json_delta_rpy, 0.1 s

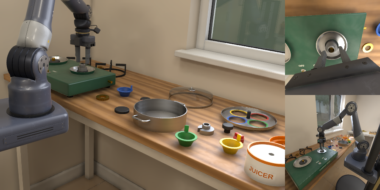R 435 247 976, 0 0 -100, 34 -94 0, 43. Base. Camera -404 -1068 1350, 65 69 -33, 74 -67 5

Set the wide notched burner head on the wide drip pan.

{"arm": {"position": {"x": 2.0, "y": -19.0, "z": 3.9}}}
